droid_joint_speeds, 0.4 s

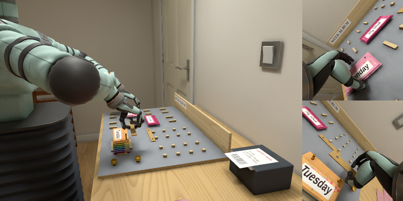R joints 55 61 -75 132 55 -99 126, 397 -181 96, -1 1 -100, 99 -12 -1, 5, tips 15 25 91, 15 51 92, 5 34 53. L joints 51 64 -74 112 44 -63 92, 467 223 43, 0 0 -100, -99 11 0, 67, tips 13 1 104, 18 -79 106, 4 -79 105. Torso joints 292. Base. Camera 271 -861 392, 27 92 -27, 96 -29 -4

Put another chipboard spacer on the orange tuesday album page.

[0.04, -0.29, -0.08, 0.05, 0.11, -0.37, 0.35, 1.00, 0.000, 0.000, 0.000, 0.000, 0.000, 0.000, 0.000, 0.000, 0.000, -0.05, -0.05, -0.01, -0.06, -0.08, 0.04, 0.00, 0.16, 0.000, 0.000, 0.000, 0.000, 0.000, 0.000, 0.000, 0.000, 0.000, -0.002, 0.000, 0.000, 0.000]
